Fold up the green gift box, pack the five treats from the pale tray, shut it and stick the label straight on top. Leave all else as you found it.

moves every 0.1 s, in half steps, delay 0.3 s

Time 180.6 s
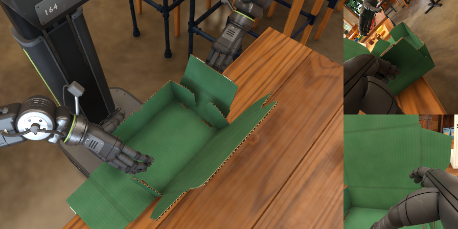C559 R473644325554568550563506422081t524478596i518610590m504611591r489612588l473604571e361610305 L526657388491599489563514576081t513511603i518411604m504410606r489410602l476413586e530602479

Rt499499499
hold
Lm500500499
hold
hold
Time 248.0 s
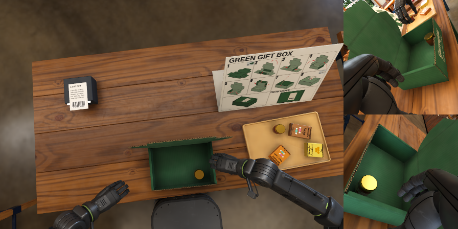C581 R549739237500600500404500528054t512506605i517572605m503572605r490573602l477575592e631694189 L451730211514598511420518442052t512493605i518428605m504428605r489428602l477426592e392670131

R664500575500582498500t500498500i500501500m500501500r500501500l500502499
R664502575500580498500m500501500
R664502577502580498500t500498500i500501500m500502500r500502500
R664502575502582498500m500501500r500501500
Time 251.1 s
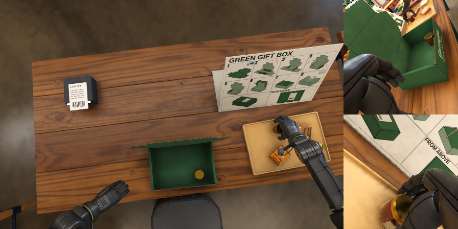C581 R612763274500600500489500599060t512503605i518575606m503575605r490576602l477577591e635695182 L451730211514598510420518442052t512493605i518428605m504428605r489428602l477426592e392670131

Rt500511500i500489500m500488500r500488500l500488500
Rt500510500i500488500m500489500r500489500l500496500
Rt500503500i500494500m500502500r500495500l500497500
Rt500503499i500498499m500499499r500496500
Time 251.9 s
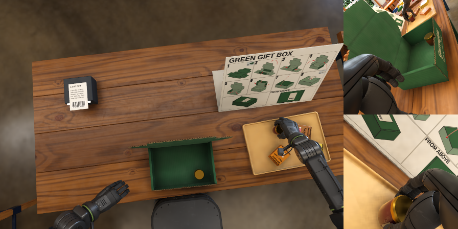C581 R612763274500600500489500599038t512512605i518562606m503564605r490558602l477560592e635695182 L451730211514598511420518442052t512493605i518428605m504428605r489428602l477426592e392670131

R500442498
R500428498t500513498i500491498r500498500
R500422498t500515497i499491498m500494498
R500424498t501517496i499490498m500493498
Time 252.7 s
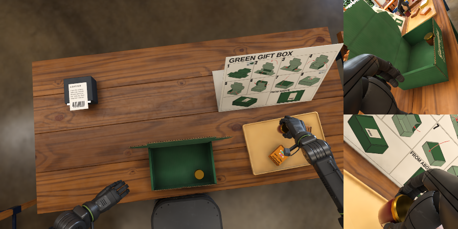C581 R613749274500600501490499599035t513514604i518561605m503562605r490555602l477556592e638690180 L451730211514598510420518442052t512493605i518428605m504428605r489428602l477426592e392670131

hold
hold
R458476480500486500500
R416454462500468500500
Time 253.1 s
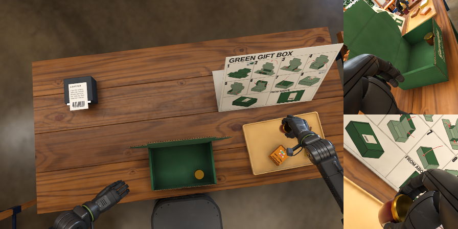C581 R613746274500600500489500599035t513514604i518561606m503562605r490555602l477556592e638689180 L451730211514598510420518442052t512493605i518428605m504428605r489428602l477426592e392670131

R378448439500452500500e512478490
R362458425500442500500
R354476413498436500500
R350488407498432500500
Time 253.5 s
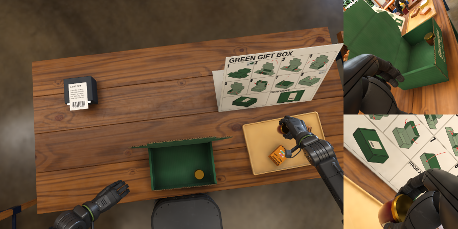C581 R607743272500600500483500599035t513514604i518561606m503562605r490555602l477556592e639688179 L451730211514598510420518442052t512493605i518428605m504428605r489428602l477426592e392670131

R346496405498430502500
R344498407498428502500
R340500413498430502500
R334500421498434502500
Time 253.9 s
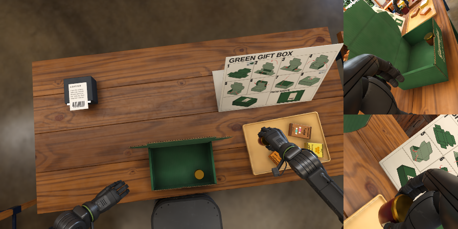C581 R584738259501600501451500587035t513514604i518561606m503562605r490555602l477556592e640686179 L451730211514598510420518442052t512493605i518428605m504428605r489428602l477426592e392670131

R330500431498438502500e432540574
R328498437500440502500e414540584
R328498441500440502500e402538585
R328500443500442500500e386538585
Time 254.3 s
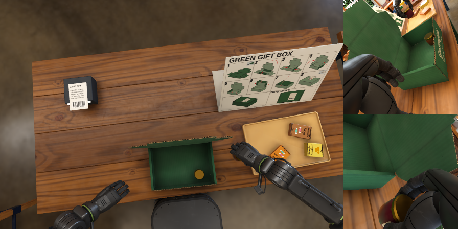C581 R558738244501600500421500561035t513514604i518561606m503562605r490555602l477556592e635691184 L451730211514598511420518442052t512493605i518428605m504428605r489428602l477426592e392670131

R328498443500442500500e372532583
R328498445500444502500e362526575
R336504445500446502500
R352516451500450502500
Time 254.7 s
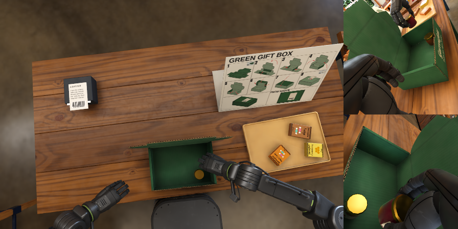C581 R530738234500600500405500531035t513514604i518561606m503562605r490555602l477556592e620697198 L451730211514598510420518442052t512493605i518428605m504428605r489428602l477426592e392670131

R392542463500464502500
R432570476500478502500
R470594488502490502500
R490604494
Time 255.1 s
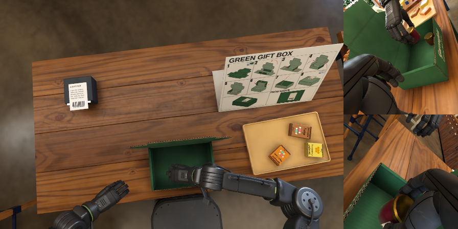C581 R502739226501600499400501500035t513514604i518561606m503562605r490555602l477556592e597701209 L451730211514598510420518442052t512493605i518428605m504428605r489428602l477426592e392670131

R500588498
R504566498
R504542498
R504530498t500514498i499491499m501494499
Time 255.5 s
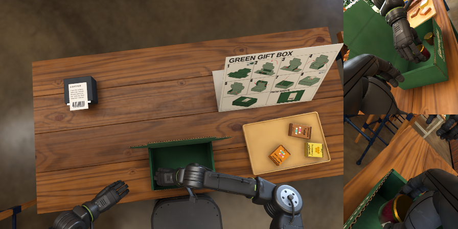C581 R493752223500600500401500490035t513514604i518561606m503562605r490555602l477556592e588708208 L451730211514598510420518442052t512493605i518428605m504428605r489428602l477426592e392670131

Rt500505500i500497500m500498500
R502508500t500499500i500501500m500501500r500501500l500501500
Rt500499500r500502500l500502500
R502500498t500499500i500502500m500502500r500503500l500503500
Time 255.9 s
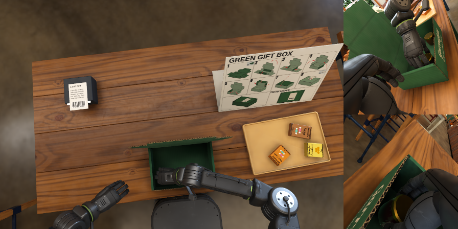C581 R493762223500600500400500490035t513514604i518562606m503562606r490555602l477556592e587712206 L451730211514598511420518442052t512493605i518428605m504428605r489428602l477426592e392670131

Rt500498500i500502500m500502500r500503500l500503500
Rt500495500i500507500m500505500r500507500l500507500
Rt500495499i500508499m500507499r500514500l500513500
Ri500505499l500510500
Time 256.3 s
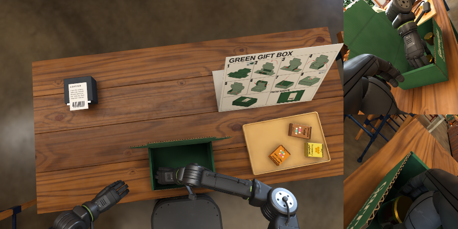C581 R493763223500600500400500490039t513512605i518563606m503564606r490556602l477558592e587712205 L451730211514598511420518442052t512493605i518428605m504428605r489428602l477426592e392670131

Rt500499500
R502494498l500503500
R502470498m501500500
R502438498
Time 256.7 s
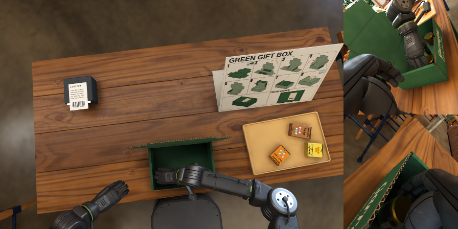C581 R493763223500600500400500490051t512507604i518571605m503571605r489569602l477570592e587712205 L451730211514598511420518442052t512493605i518428605m504428605r489428602l477426592e392670131

R504402500
R512382502500504500500i500501500m500501500r500501500l500501500e518448528
R540390510500514500500e542448520
R574416520498526500500t500499500i500502500m500502500r500502500l500501500
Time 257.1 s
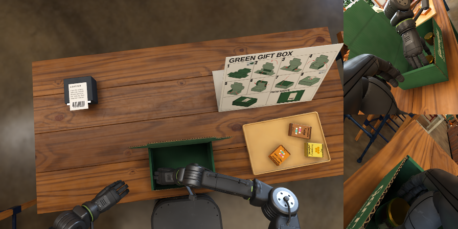C581 R493759223500600500400500490052t512507604i518571605m503571605r489571602l477573592e587711206 L451730211514598511420518442052t512493605i518428605m504428605r489428602l477426592e392670131

R614450533498540500500
R644478541498550500500t500498500i500502500m500502500r500502500l500502500
R660494547500556500500
R666500547500560500500t500497500i500502500m500502500r500502500l500502499
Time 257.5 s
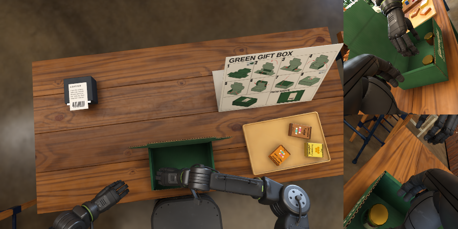C581 R498742225500600501400500497053t512507604i518572605m504572605r489572602l477575592e594703209 L451730211515598511420518442052t512493605i518428605m504428605r489428602l477426592e392671131

R666500549500560500500t500498500
R668502549498560498500t500498500i499502500m500502500r500502500l499504499
R668502549498560498500
R666502547500560498500t500498500i500502500m500502500r500502500l499504499e584452422
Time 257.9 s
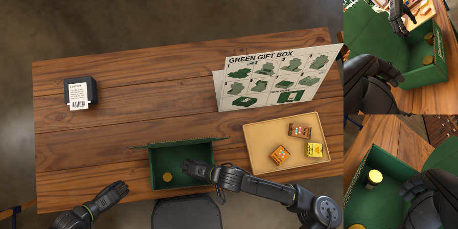C581 R522739232499600500404499527057t512505604i518574605m504574605r489574602l478574592e615700201 L451730211514598511420518442052t512493605i518428605m504428605r489428602l477426592e392670131

R666500547500560498500
R666500549500560498500t500497500i500502500m500502500r500502500l500502499
R666500549500560500500
R666500549500560500500t500498500i500502500m500502500r500502500l500502499
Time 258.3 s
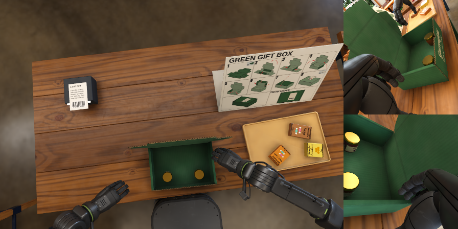C581 R550739241499600500418500558061t512503605i517576605m504576605r489577602l477578591e632694187 L451730211514598511420518442052t512493605i518428605m504428605r489428602l477426592e392671131

R666500547500560498500
R664500547500560498500t500498500i500502500m500502500r500502500
R664500549502560498500r500502500l500501500
R664500549502560498500t500498500i500502500m500502500r500502500l500501500
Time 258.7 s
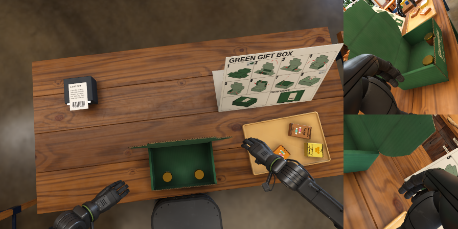C581 R577739249499600500443500582066t512500605i518578605m504578605r489579602l477580590e641686176 L451730211514598511420518442052t512493605i518428605m504428605r489428602l477426592e392671131

R664500549502560498500l500501500
R664500547500560498500t500498500i500502500m500502500r500502500l500502499
R664500547500560498500
R656500545500558498500e492502518
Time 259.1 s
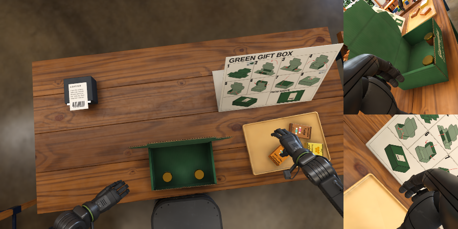C581 R604739258499600500474500597070t512498604i518580605m503580605r489581602l477581589e645682170 L451730211514598511420518442052t512493605i518428605m504428605r489428602l477426592e392671131

R610500533502542498500e492502518
R558500516e494504516
hold
hold
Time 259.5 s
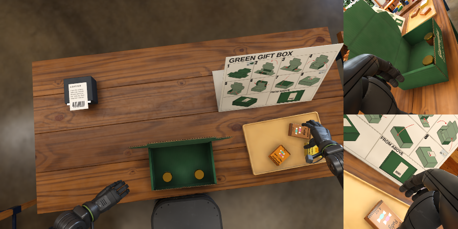C581 R631739266499600500508501600074t512496604i518582605m503582605r489583602l477582589e645681171 L451730211514598511420518442052t512493605i518428605m504428605r489428602l477426592e392671131

hold
hold
R492534510500498500500
R486570522500494500500
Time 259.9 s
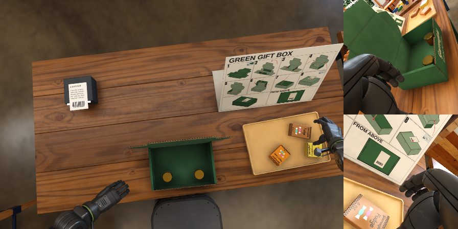C581 R639740269500600500518500598074t512496604i518582605m503582605r489583602l477582589e644682172 L451730211514598511420518442052t512493605i518428605m504428605r489428602l477426592e392670131

R482602526
R486610520500494500500
R490598510
R496580502
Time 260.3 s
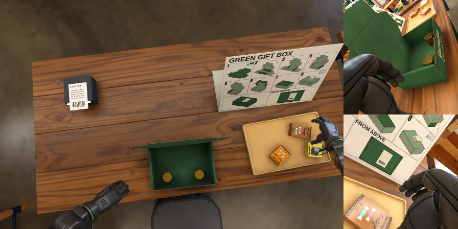C581 R638744270500600500517500599074t512496604i518582605m503582605r489583602l477582589e643684174 L451730211514598511420518442052t512493605i518428605m504428605r489428602l477426592e392671131

R498558498
R500540496
R500522498
hold
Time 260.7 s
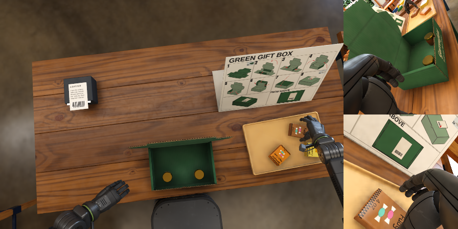C581 R636761273499600500514500599074t512496604i518582605m503582605r489583602l477582589e638692179 L451730211514598510420518442052t512493605i518428605m504428605r489428602l477426592e392670131

hold
Rt500503500i500497500m500497500r500498500l500497501
Rt500508500i500491500m500491500r500492500l500493503
Rt500512500i500488500m500488500r500489500l500488502
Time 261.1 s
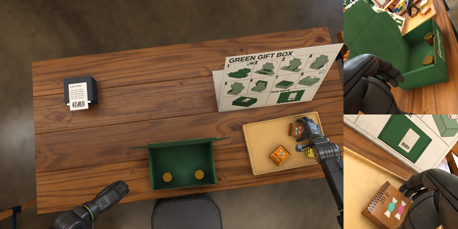C581 R636766273500600500514500599074t512496604i518582605m503582605r489583602l477582589e636695180 L451730211514598510420518442052t512493605i518428605m504428605r489428602l477426592e392670131

Rt500511500i500488500m500488500r500489500l500488501
Rt500511500i500490500m500490500r500489500l500496500
Rt500501500i500499500m500501500r500495500l499499500
Rt500508500i500498500m500501500r500499500
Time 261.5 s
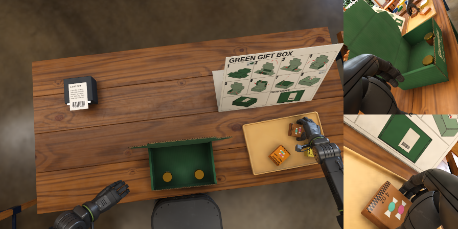C581 R636766273500600500514500599058t512504605i518574605m504574605r489575602l477574592e636695180 L451730211514598511420518442052t512493605i518428605m504428605r489428602l477426592e392670131

Rt501517499i500495500m500499500r500499500
R498496498t501521498i500491499m500496499
R498480498t500518498m500495499
R500462498t500518498i500489499m500494499r501497499l500498500
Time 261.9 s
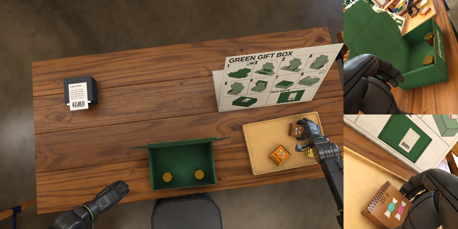C581 R636766273500600500514500599053t513505605i518570605m503570605r489569603l477568592e636695180 L451730211514598511420518442052t512493605i518428605m504428605r489428602l477426592e392670131

R500442498
R500428498
R500422498t500519498
R500424498
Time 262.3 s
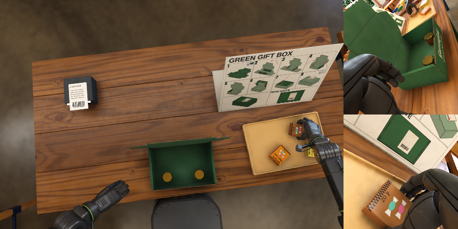C581 R636764273500600500514500599050t513507605i518570605m503570605r489569603l477568592e637694180 L451730211514598510420518442052t512493605i518428605m504428605r489428602l477426592e392670131

R500446498
hold
hold
hold
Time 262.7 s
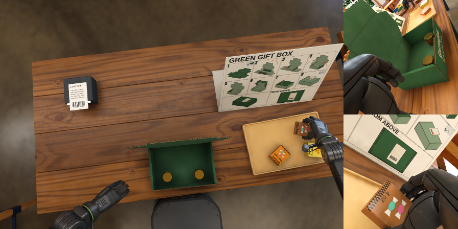C581 R636752273500600500514500599050t513507605i518570605m503570605r490569602l477567592e640689177 L451730211514598510420518442052t512493605i518428605m504428605r489428602l477426592e392670131

hold
R460468488500486500500
R418440478500470500500t499519497l501499500e514470486
R380430465500456500500
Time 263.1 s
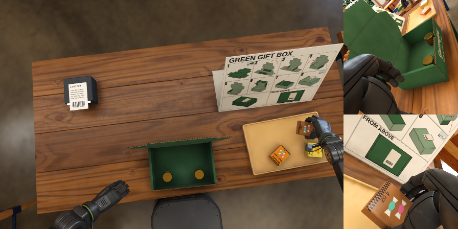C581 R636749273500600500514500599050t513507605i518570605m503570605r490569602l477567592e640688177 L451730211514598510420518442052t512493605i518428605m504428605r489428602l477426592e392670131

R362440453500448500500
R348464441500440500500
R340480435500434500500
R336492429498430502500
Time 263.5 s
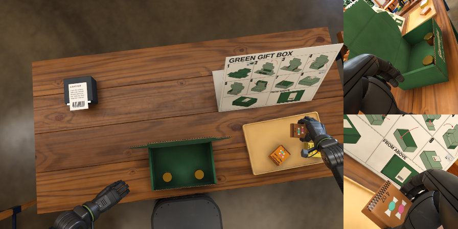C581 R623741270500600500498500600050t513507604i518570605m503570605r490569602l477567592e642684175 L451730211514598510420518442052t512493605i518428605m504428605r489428602l477426592e392670131

R332496427498430502500
R332498425498430502500
R330498427500430502500e476524538
R330500433500430502500e466532552
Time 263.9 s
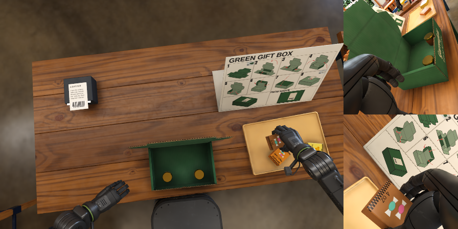C581 R597737259501600500462500593050t513507604i518570605m503570605r490569602l477567592e643683173 L451730211514598510420518442052t512493605i518428605m504428605r489428602l477426592e392670131

R328498443500432502500e450540568
R324500455498434502500e432548584
R322498467498436502500
R320500475500438500500
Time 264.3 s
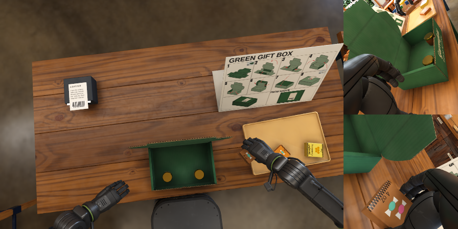C581 R570738248500600501429500571050t513507604i518570605m503570605r490569602l477567592e640686178 L451730211514598510420518442052t512493605i518428605m504428605r489428602l477426592e392670131

R320498481500440500500
R320498483500442502500
R320498485500442502500t499519498r500498500l499500500
R324500485502442502500
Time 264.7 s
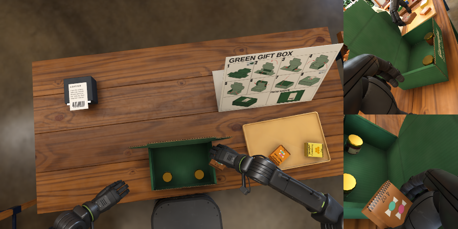C581 R540738243500600500409500541050t513507604i518570605m503570605r490569602l477567592e627694193 L451730211514598510420518442052t512493605i518428605m504428605r489428602l477426592e392670131

R332506485502444502500e346506563
R364526489502456502500
R404552493502468502500
R448582500
